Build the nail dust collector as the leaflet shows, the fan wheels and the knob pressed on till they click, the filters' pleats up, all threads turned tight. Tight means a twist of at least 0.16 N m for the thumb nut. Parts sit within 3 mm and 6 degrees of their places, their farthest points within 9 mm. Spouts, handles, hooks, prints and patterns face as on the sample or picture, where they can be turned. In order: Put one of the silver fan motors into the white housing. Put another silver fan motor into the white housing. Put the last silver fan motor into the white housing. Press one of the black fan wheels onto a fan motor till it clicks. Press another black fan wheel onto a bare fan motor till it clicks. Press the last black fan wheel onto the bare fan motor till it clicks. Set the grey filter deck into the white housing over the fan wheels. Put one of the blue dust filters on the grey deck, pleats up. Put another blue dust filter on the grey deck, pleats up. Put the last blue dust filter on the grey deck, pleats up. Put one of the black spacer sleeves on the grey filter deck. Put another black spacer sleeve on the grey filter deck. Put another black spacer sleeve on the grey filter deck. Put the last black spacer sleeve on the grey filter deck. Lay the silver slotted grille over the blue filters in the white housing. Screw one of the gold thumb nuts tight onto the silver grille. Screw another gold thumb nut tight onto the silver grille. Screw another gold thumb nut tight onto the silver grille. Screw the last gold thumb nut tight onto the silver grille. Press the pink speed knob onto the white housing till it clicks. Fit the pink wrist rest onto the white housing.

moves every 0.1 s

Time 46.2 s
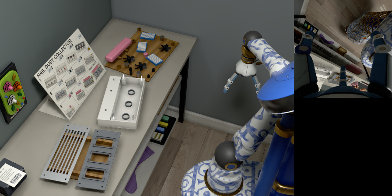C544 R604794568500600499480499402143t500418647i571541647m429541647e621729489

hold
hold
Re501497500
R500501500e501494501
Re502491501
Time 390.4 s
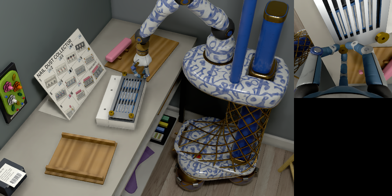C544 R494839636500600500450500586020t500483645i518504646m488511645e539710621

Ri478499490m508486493
R501498500500502500500t500514493i474497486m511484490
R501498500500510500500t501517491i471495483m515482487
R502498501500518500500t501518491i470494483
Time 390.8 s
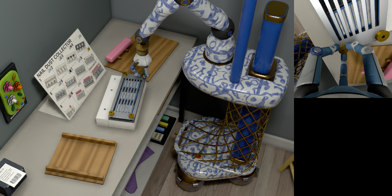C544 R494840636500600500457500590019t500483645i518505646m488510645e539710620

R502498501500522501500t501518491m515481487
R502498501499522501500t501518491i470495483
R502498500499514500500
R502498500500506500500
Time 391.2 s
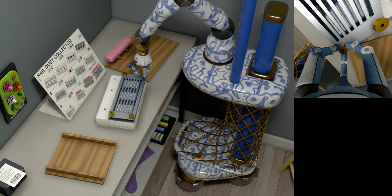C544 R494839636500600500479500598019t500483645i518506646m489511644e540711618

Rt501518490i469496482m512479487
hold
R501498500500502499500
R502498500500509499500t501518491i468496482m511478488
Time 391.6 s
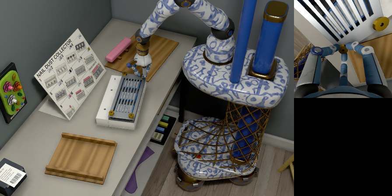C544 R494839636500600500482500598019t500483645i517506646m489511644e540711618

R502498500500516500500t501518491e502503491
R502498500500513500500t501518490m511477487
R502498500500506500500t501518490m510477487
Rt501518490m510476487
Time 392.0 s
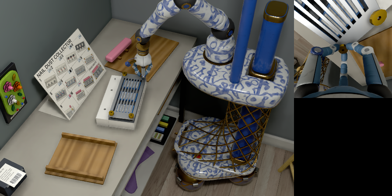C544 R494839636500600500496500600018t500482645i517507646m489510644e540712615

R501498500t502518490i469496481
Rt501514493i476493487m510483491
Rt500505498i491499497m503494498
R501497500t500499500i501500500m499500500
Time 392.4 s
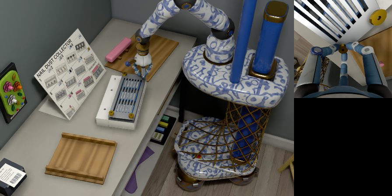C544 R495839636500600500496500600020t500482646i518507646m489511645e540712615

R501497500t500499500i501501500m499500500
R501497500t500498500m498500500
Rt500498499i500502499m498500499
R500498500t500495500i503503500m494502500
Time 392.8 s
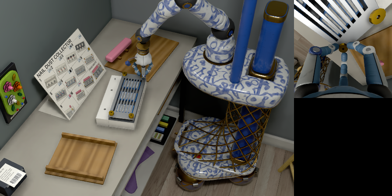C544 R495839636500600500496500600024t500479646i520508646m487512645e541711615

R500498500i503505500m492502501
R500498500m492501502
R500494500
R500489502500498500500t500499501i500501500m497500501
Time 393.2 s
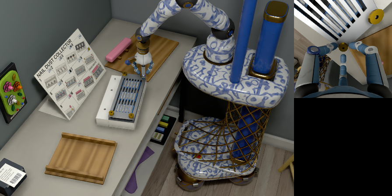C544 R495837636500600500496500600035t500475646i523513646m479513646e542711615

R501481513500485500500
R501476525500471500500
R502484538501461500500m499500500
R502497546501455499500
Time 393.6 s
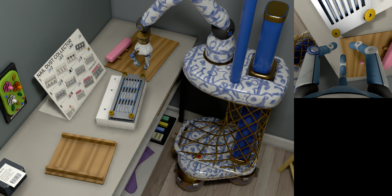C544 R495829648499600500453500588036t500474647i523513646m478513646e544705624

R501507548501453499500
R501511547501453499500
R502513545501452499500e487506536
R502513543501452499500e488507536
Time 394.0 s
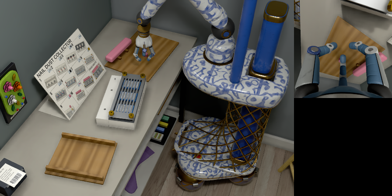C544 R495834668500600500407500538036t500474647i523513646m478513646e539706641

R502513543501452500500e491507539
R502514544501453500500
R502515545501453500500
R502516545501453499500
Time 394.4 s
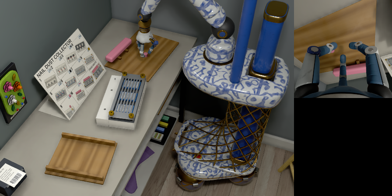C544 R496841686500600500405500470036t500474647i523513646m478513646e535710659

R502516542501458499500
R501517537501465500500
R501516527500474500500
R501513517500483500500
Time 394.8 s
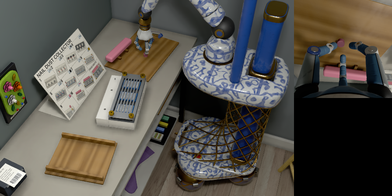C544 R496847699500600499426500432036t500474647i523513646m477513646e534716674

R501507507501491500500
R500502502
hold
hold
hold
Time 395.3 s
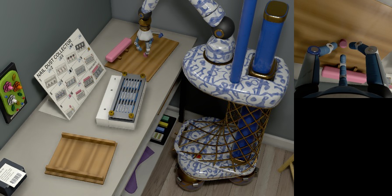C544 R496849701500600500432500427036t500474647i523513646m477513646e533717676

R501504499
R502508499
R502510500
R502510500
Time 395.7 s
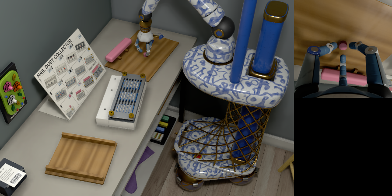C544 R497852701500600500432500427036t500474647i523513646m477513646e532719677

R501509500
R500508500
R500505500
R500503500
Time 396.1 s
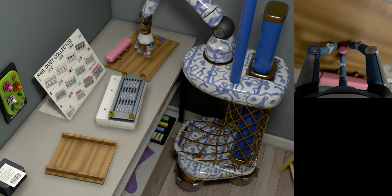C544 R497855701500600500432500427036t500474647i523513646m477513646e531721678

hold
hold
hold
Rt500506500i495497500m504497500
Rt500512500i491495500m509495500
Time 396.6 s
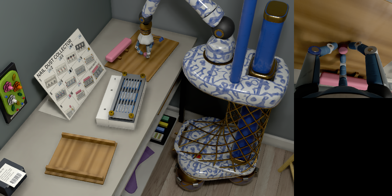C544 R497855701500600500432500427032t500477647i521512647m479512646e531722678

Rt500509500i490494500m510494500
Rt500506500i495497500m504498500
Rt500505497i495497497m505497497
Rt500515492i483491489m517490489
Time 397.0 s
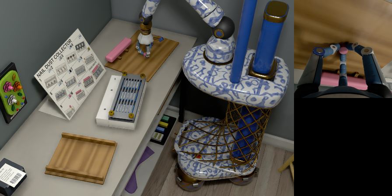C544 R497855701500600500432500427021t500483647i516509647m483510647e531721678

Rt500521488i476486483m525486483
Rt500517491i479488487m522487487
R500496499t500517491m522487486
R499488499i479488487
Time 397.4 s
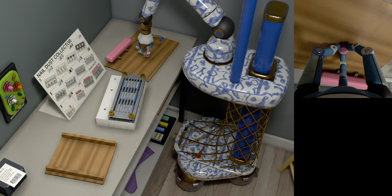C544 R497855701500600500432500427019t500484646i515509646m484509646e531721678

R493481493
R482479482499499500500
R471482472
R465485467e489499471
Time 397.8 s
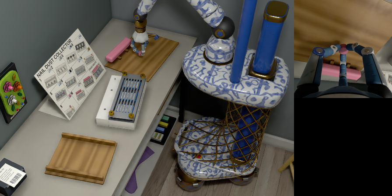C544 R488846692500600500432500426019t500484646i515509646m484509646e532717672

R462488464500499500500
R461490461
R462491461500499501500
R464491459500499501500
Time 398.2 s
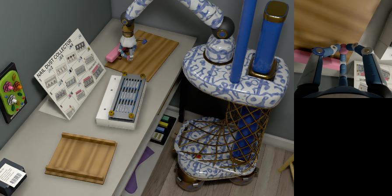C544 R472842676500600500434500425019t500485646i515509646m484509646e526719660

R467491457
R471492455500498500500
R475492453
R480492451
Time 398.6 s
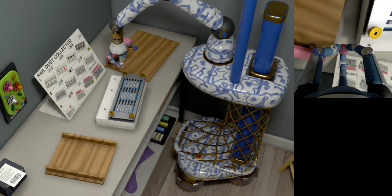C544 R461839656500600500435501424019t500485646i515509646m484509646e523722649

R486492454499499501500
R491493460
R494495469
R497497476
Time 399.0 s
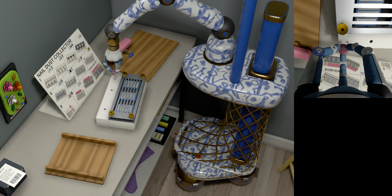C544 R458836641500600500436500423019t500485646i515509646m484509646e522723640

R499498485
hold
R500499499
hold
hold
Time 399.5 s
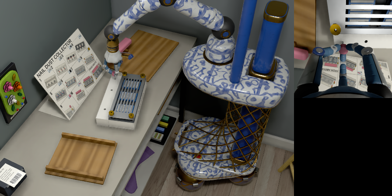C544 R457836638500600500436500423019t500485646i515509646m484509646e522723638

hold
R500500501
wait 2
Ri479489487m522486486
hold
R500503501
